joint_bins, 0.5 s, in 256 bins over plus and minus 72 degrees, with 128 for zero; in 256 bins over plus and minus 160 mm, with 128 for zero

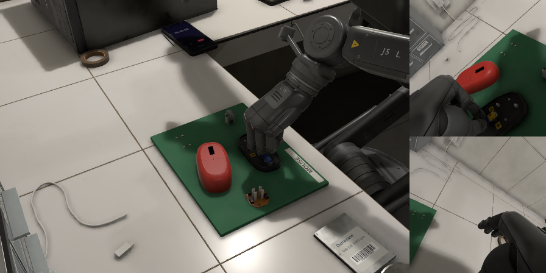R joints 119 16 -84 113 -105 97 -86, 437 21 1000, 0 0 -100, 100 0 0, 96, tips 15 -12 123, 21 106 124, 4 106 125, -13 107 122, -28 104 102. L joints 91 72 -98 135 41 -72 81, 427 265 796, 0 0 -100, -99 -12 0, 0, tips 13 -39 125, 17 -51 125, 7 -44 70, -10 -41 62, -21 -40 56. Torso joints 188. Camera 681 812 1339, -19 -74 -65, -96 29 -4

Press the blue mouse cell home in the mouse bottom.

128 128 128 128 128 128 128 255 128 128 128 128 128 128 128 128 128 128 128 128 128 128 128 128 128 128 128 128 128 128 19 129 136 128 126 120 128 128 128 132 128 129 131 128 128 130 128
